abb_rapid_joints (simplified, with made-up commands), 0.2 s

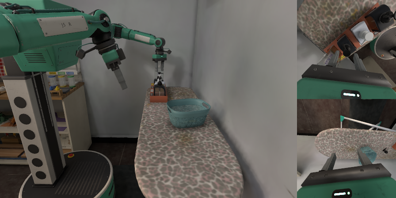R joints 65 73 -64 136 72 -83 47, 461 -297 1005, 33 8 -94, -25 97 0, 71. L joints 87 63 -100 85 90 -77 152, 614 477 901, 0 -1 -100, -76 -65 1, 48. Torso joints 648. Base. Camera 579 -910 1170, -4 94 -35, 100 4 -1
T_ROB_R: MoveAbsJ [65.1,73.1,-63.7,136.2,72.2,-83.0,46.9], v10, fine, tool0;
T_ROB_R: g_MoveTo 70.8;
T_ROB_L: MoveAbsJ [86.9,62.9,-99.9,84.9,90.4,-76.9,152.3], v10, fine, tool0;
T_ROB_L: g_MoveTo 47.7;
Set_torso [648.1];
Set_base [0.0,0.0,0.0];

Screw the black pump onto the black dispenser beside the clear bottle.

T_ROB_L: MoveAbsJ [86.4,62.4,-101.8,84.4,90.5,-74.6,159.1], v80, fine, tool0;
Set_base [0.0,0.1,0.0];
